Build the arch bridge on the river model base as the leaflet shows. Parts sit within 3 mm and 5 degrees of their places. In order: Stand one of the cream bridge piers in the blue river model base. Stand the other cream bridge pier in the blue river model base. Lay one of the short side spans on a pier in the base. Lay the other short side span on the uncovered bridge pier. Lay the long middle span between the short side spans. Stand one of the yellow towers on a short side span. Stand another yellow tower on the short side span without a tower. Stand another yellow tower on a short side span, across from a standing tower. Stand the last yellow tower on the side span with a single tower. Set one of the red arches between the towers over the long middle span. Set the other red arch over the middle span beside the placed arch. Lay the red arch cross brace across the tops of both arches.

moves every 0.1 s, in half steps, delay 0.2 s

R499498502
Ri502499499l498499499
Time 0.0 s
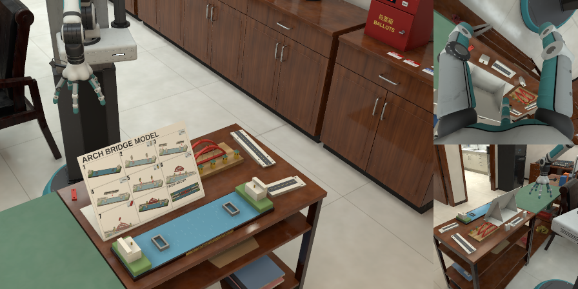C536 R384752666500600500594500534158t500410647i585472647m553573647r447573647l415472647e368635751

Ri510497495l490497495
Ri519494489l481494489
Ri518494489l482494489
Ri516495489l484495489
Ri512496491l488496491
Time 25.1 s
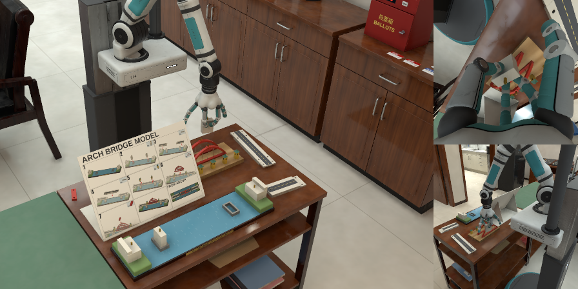C536 R506792692500600500533500406020t500482646i589471645m510515646r489514645l411471645e459643721

R545484388500552500500
R540492385500556500500
R538496384498556501500
R533502383498556499500
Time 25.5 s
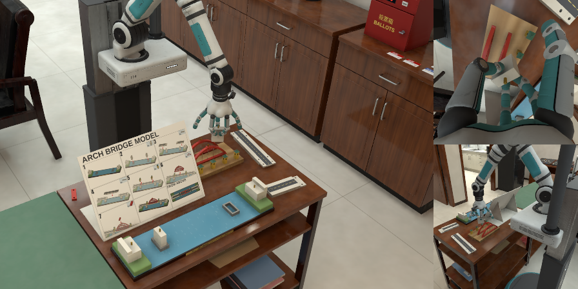C536 R515788672500600501501501400020t500482646i589471645m510515646r489514645l411471645e462648714

R531504384498556499500
R527508383498556499500
R522512382498554501500
R518518382500554500500
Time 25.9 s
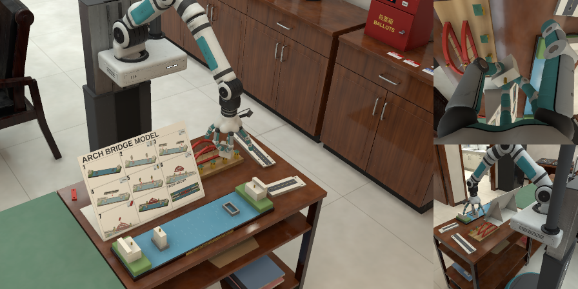C536 R524790643500600500456500410020t500482646i589471645m511515646r489514645l411471645e468661698

R514522381499554498500
R510526382498546499500
R505530386498534499500m497488494r504488494
R500534398498520499500
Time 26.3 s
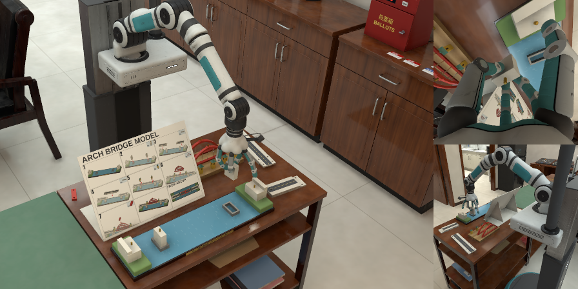C536 R527794621500600501428501431020t500482646i589471645m511515646r489514645l411471645e471674688

R495538416
R496536447
R496532472
R497518490
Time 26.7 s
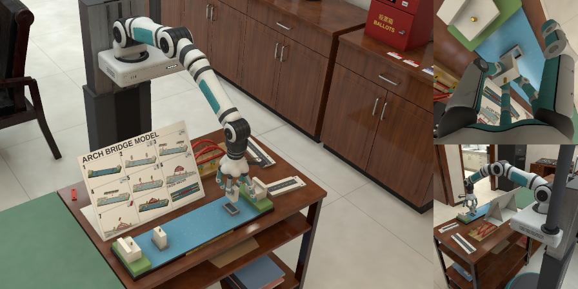C536 R527802601500600501419500441020t500482646i589471645m511514646r490514645l411471645e472697677

hold
hold
hold
R500502500499498498500
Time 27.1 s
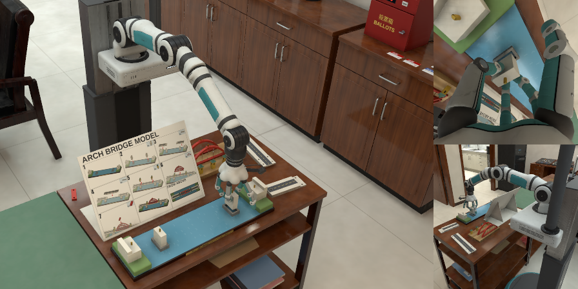C536 R527805598500600500420500440020t500482646i589471645m511514646r490514645l411471645e472704675

R500508500499498496500
R498510501
R496506501
R496506501
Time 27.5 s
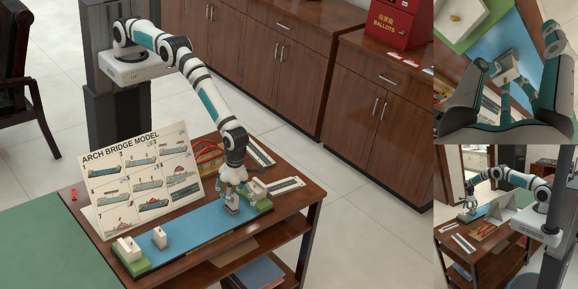C536 R528807598502600500420501440020t500482646i589471645m511514646r490514645l411471645e471704675

R496504501m497488494r503487494
R498502501
hold
hold
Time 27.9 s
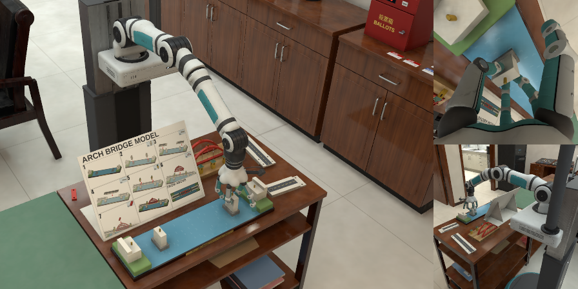C536 R528808598502600500420501440020t500482646i589471645m511514646r489514645l411471645e471705674

hold
R496504501
R496510501
R499512502500502500500
R499510502
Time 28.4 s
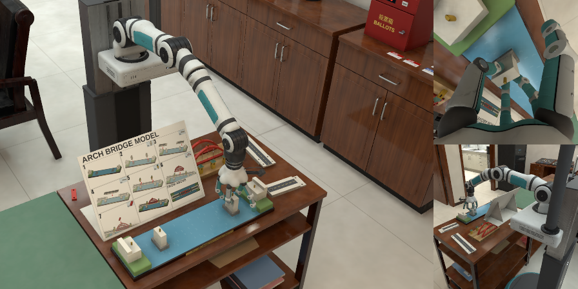C536 R528809598502600500420501440020t500482646i589471645m511514646r489514645l411471645e472705674

R498504501500500500500
R498500501
hold
hold
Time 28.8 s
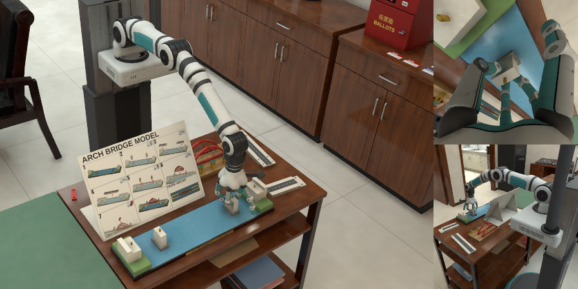C536 R528811598501600500420501440020t500482646i589471645m511514646r489514645l411471645e472708674

Rt500508496m499494497r501494497
R496500501t500499500m500499500r500499500
Rm500501500r500501500
R499498502m501501500r499501500
Rt500500499
R499496502t500499500m501501500r499501500
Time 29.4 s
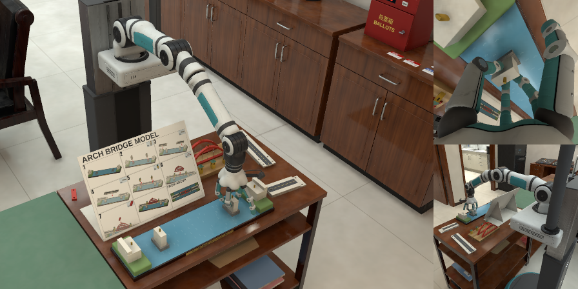C536 R527811598501600500420501440022t500479646i589471645m511515646r489515646l411471645e472708674

R496496501t500495500i502499499m504504500r496504500l498500499
R496494501t500491500i511496494m507509500r493508500l488496494
R496492501t500489500i513496492m507510500r492510500l487496492
R498488501t500488500i516495490m507510501r492511501l485495490
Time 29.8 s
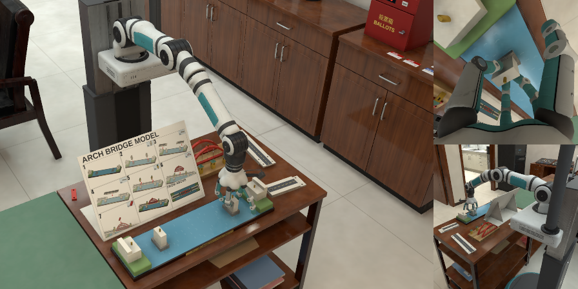C536 R528811598501600500420501440026t500478646i589471645m512517646r488517646l411471645e472707674

R498474501t500489500i514496490m507510501r493510501l488496491
R496458501t500489501i511496492m507510501r493510501l490497493
R490438507t500489500m507510500r493510500l493498494
R482424516t500489500i503499497m507510500r493510500l497499497
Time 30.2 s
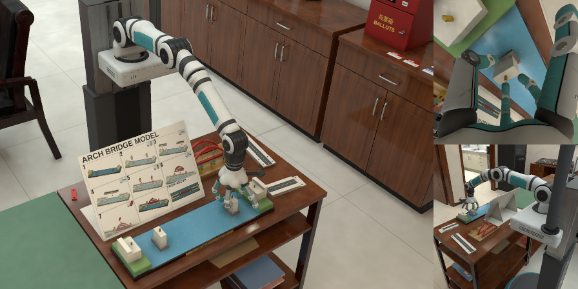C536 R528808598501600500420501440058t500462646i608465633m522530647r478530646l392465634e471703675

R468414531500502500500t500491500m505508500r495508500l498499498
R452412542500506500500l496499496
R443414547502516499500l497499497
R441418547502526501500m501501500r499501500
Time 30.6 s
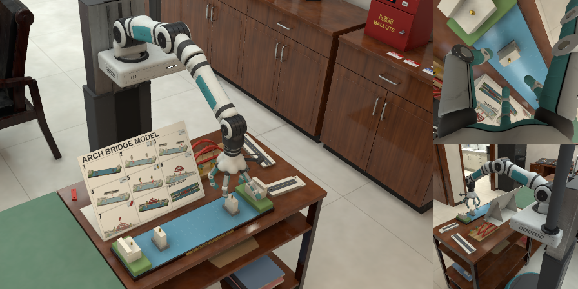C536 R523792603502600499419501441084t500449647i612464630m529540647r471540647l389464631e467682680

R441424547502534501500l498499498
R441428547502538501500
R439432548502538501500l498499498
R439434546501538502500
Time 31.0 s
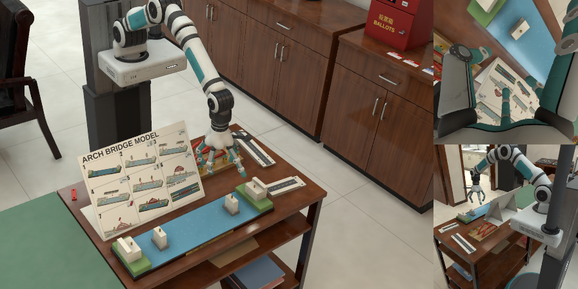C536 R511775613502600499409501458087t500448647i613464629m530542647r470542647l388464630e458662689

R434438545501540502500
R432440546502540501500
R431444546502538501500
R427448548502538501500
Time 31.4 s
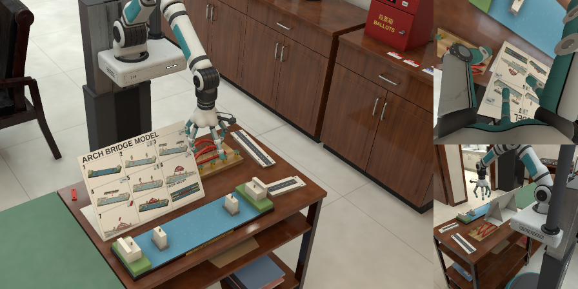C536 R498762622501600499401501486087t500448647i613464629m530542647r470542647l387463629e448648700

R423452549502538501500
R420458547501538502500
R418466546501538502500
R415474545502538499500
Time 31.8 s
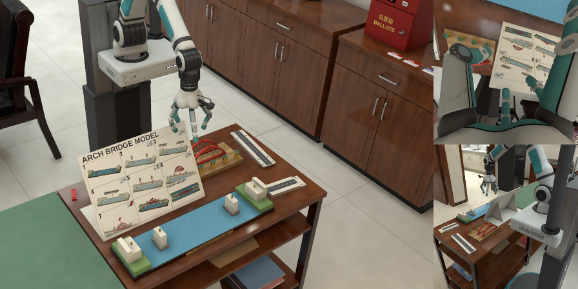C536 R485752631501600499401501510087t500448647i613464629m530542647r470542647l387463629e440641710

R413486543502536499500
R410500542501536502500
R411516538501538502500
R412530535501538502500
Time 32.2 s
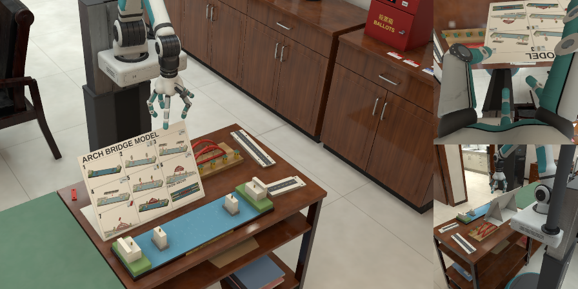C536 R465747642501600499408501540087t500448647i613464629m530542647r470542647l387463629e429633725

R419546529501538502500
R427560522501538502500
R438574517501536502500
R445582513501534502500
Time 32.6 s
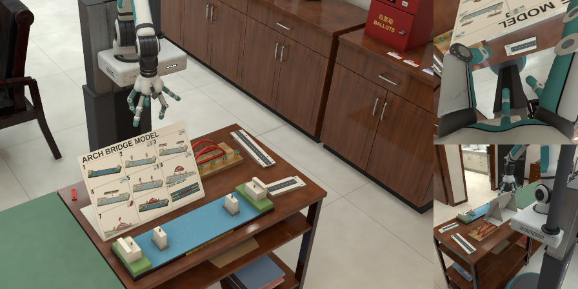C536 R447755649501600499424501564087t500448647i613464629m530542647r470542647l387463629e425633728

R451592511500528500500
R458598507498520501500
R466604504498510501500
R471606502
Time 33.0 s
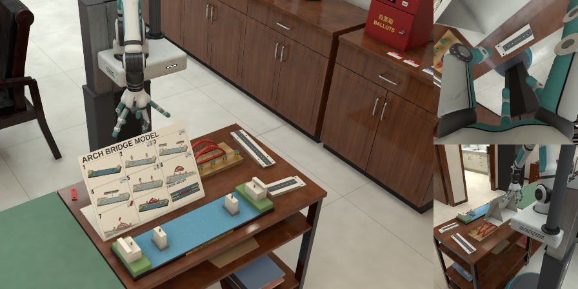C536 R436774651500600500440500580087t500448647i613464629m530542647r470542647l387463629e425636716

R478606503
R484606501
R488602502
R492596502
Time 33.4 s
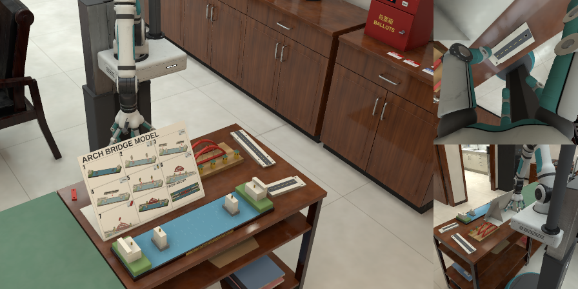C536 R431794651500600500443500582087t500448647i613464629m530542647r470542647l387463629e425643701

R496574501
R498550501
R499524502
hold
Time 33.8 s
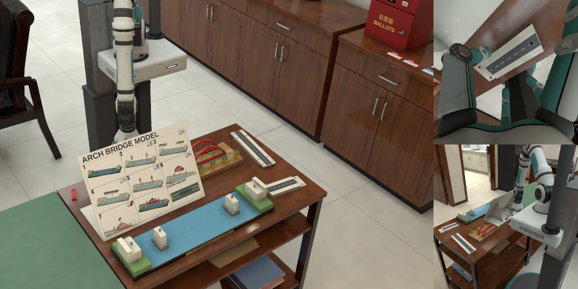C536 R429815651500600500443500582087t500448647i613464629m530542647r470542647l387463629e426657683

hold
hold
R499514498
R499528498
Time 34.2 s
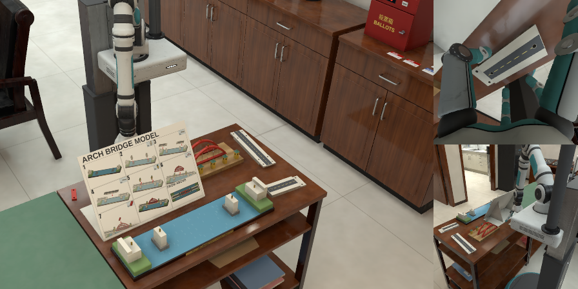C536 R429817651500600499442501582087t500448647i613464629m530542647r470542647l387463629e426657682

R498532499502500499500
R498526501
R499514502
hold
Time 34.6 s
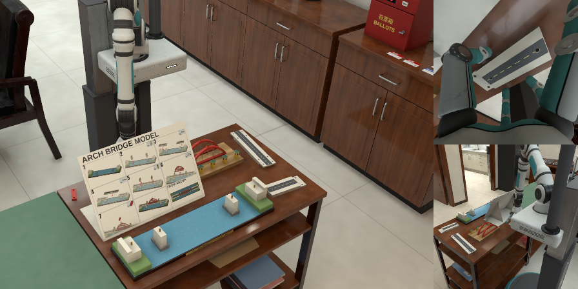C536 R429823651500600500442500582087t500448647i613464629m530542647r470542647l387463629e426663677

R499498502
hold
Rt500502500m499498500r501499500
Rt500505500m497495500r503496500
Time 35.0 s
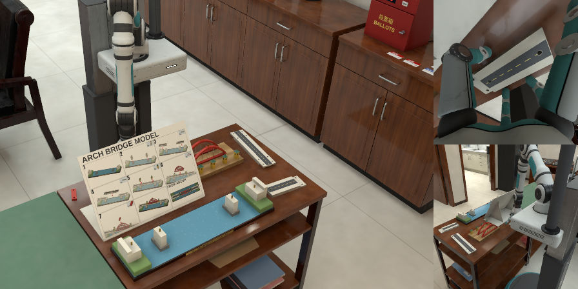C536 R429824651500600500442500582087t500448647i613464629m530542647r470542647l387463629e426663677

Rt500509500m495493500r505493500
Rt500511500m493491500r506491500
Rt500502500m499499500r501499500
Rt500506499i498500502m496495499r503496499l501501501
Rt500510496i496501504m494492497r505493497l504501504
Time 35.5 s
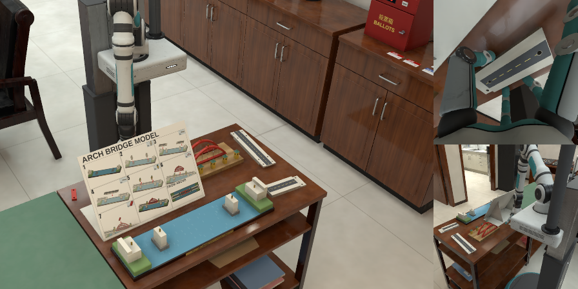C536 R429824651500600500442500582069t500458647i613464629m525534647r475535647l387463629e426663677

Rt500518494i494502505m490486495r510487496l507502506
R499496502t500517494i494502505
R500478500i494502505l506502505
R500454500i494502505l506502505
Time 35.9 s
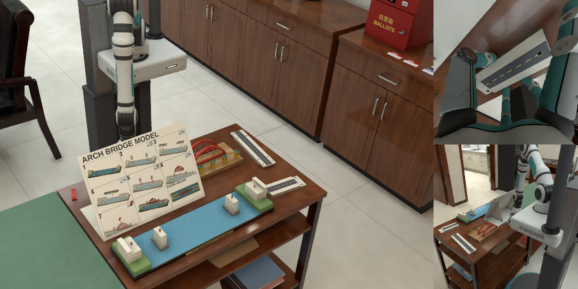C536 R429824651500600500442500582064t500460646i608465633m523533646r477533646l392465633e426663677

R502420501i494502504r507488496l506502505
R503394503i494502504l506502504
R507376504i494502504m493487496r506488496l503501502
R514370504i493502504
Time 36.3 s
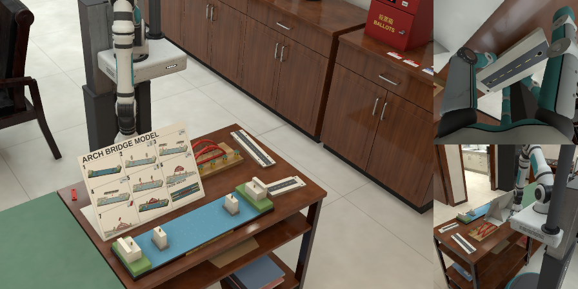C536 R429812651500600500442500582064t500460646i601467639m523533646r477533646l398467639e426656684

R521368502i493502504l503501502
R528370502500498500500
R535372500500484500500i496502502
R544374499502466501500
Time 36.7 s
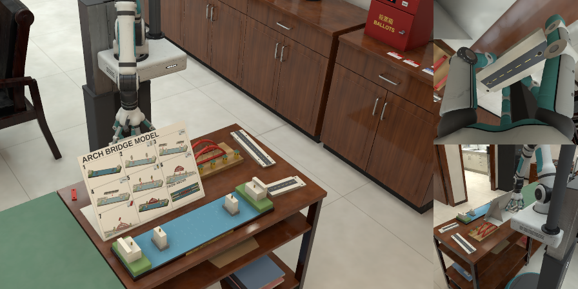C536 R433785651500600499442501582064t500460646i593469643m523533646r477533646l402468641e425640706

R557382495502444501500
R570390489502426499500
R584406481502414499500
R597422475502412499500
